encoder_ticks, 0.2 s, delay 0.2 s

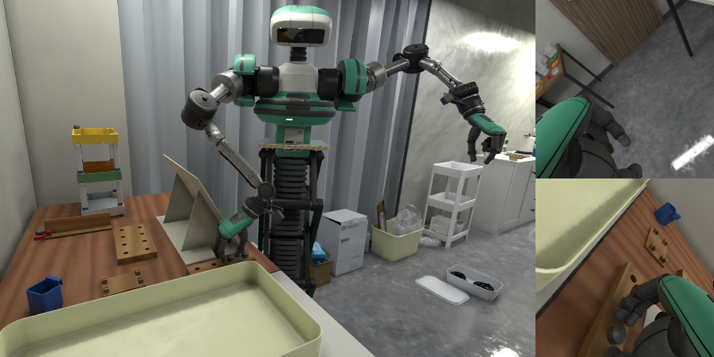R joints 70 26 -120 83 -131 83 -46, 416 -209 39, -15 -10 -98, 51 -86 1, 30, tips 15 24 124, 24 68 125, 6 69 125, -10 40 66, -22 39 59. L joints 37 123 -59 119 80 -32 43, 340 534 345, 0 -1 -100, -91 -40 0, 11, tips 15 -28 124, 16 -65 125, 6 -43 74, -10 -41 66, -21 -39 60. Torso joints 414. Base. Camera 1199 -126 479, -97 2 -25, 1 100 4
2845,2343,677,2991,557,2990,1530,30,15,24,124,24,68,125,6,69,125,-10,40,66,-22,39,59,2468,3449,1379,3406,2954,1687,2539,11,15,-28,124,16,-65,125,6,-43,74,-10,-41,66,-21,-39,60,414,0,0,2048

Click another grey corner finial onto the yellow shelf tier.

2845,2343,677,2991,557,2990,1530,19,15,28,124,24,61,125,6,61,125,-10,40,66,-21,39,59,2468,3449,1379,3406,2954,1686,2539,12,15,-28,124,15,-65,125,6,-44,74,-10,-41,66,-21,-39,60,414,0,0,2048
